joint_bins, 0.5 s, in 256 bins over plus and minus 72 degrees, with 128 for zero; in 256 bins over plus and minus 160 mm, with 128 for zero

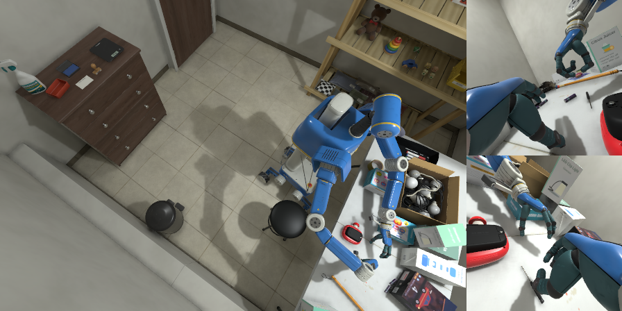R joints 31 63 -16 71 99 -76 -47, 589 -413 78, -9 13 -99, 68 73 3, 8, tips 18 30 106, 18 63 108, 6 44 74. L joints 66 5 -76 58 -11 -11 99, 627 -288 50, 20 -62 -76, -66 49 -57, 85, tips 15 3 124, 21 -97 125, 4 -97 125. Torso joints 506. Base. Camera -11 -936 1531, -26 28 -92, 70 71 2

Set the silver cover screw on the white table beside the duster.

127 126 127 141 132 117 107 13 128 129 128 128 126 127 128 128 127 128 128 128 128 128 128 128 226 128 128 128 128 128 128 128 128 128 128 128 128 128
